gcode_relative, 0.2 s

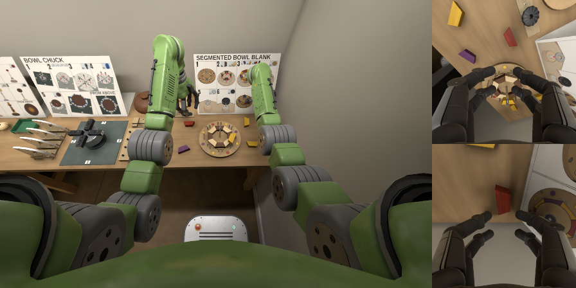R 669 -276 61, 2 -41 -91, 100 5 0, 37, tips 18 -27 147, 18 27 146, -18 27 147, -18 -27 147. L 587 118 176, -5 -12 -99, 88 -47 2, 27, tips 18 22 147, 18 -22 147, -18 -21 146, -18 22 147. Base. Head 0 60. Camera 101 0 713, 49 0 -87, 0 -100 0

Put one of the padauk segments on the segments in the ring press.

T1 G91 G1 X-0.1 Y-0.5 Z-0.5 A0.0 B0.0 C0.0 S37.6
T2 G91 G1 X-29.6 Y43.2 Z-3.9 A2.4 B-1.0 C12.9 S27.1
